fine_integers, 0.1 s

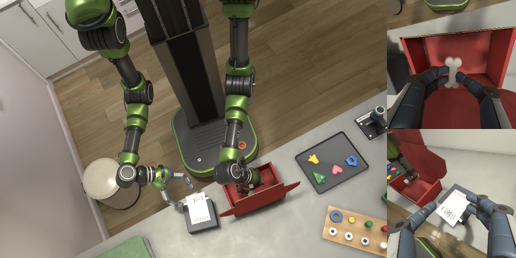R 527 -181 994, 65 50 -57, 61 -79 0, 56, tips 0 -37 145, 12 36 146, -12 36 146. L 563 63 931, 5 -3 -100, 11 99 -3, 12, tips 0 16 146, 12 -12 147, -12 -13 146. Base. Camera 905 1 2394, -41 -5 -91, 28 94 -17
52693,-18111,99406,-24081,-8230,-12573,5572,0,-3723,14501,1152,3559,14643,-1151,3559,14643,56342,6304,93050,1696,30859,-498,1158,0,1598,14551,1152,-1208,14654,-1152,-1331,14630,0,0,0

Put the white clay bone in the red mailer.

52687,-18119,99411,-24076,-8236,-12581,5610,0,-3685,14499,1152,3613,14644,-1152,3613,14644,56280,5409,93074,2897,31198,35,0,0,988,14359,1151,-552,14390,-1152,-1021,14526,3,6,2
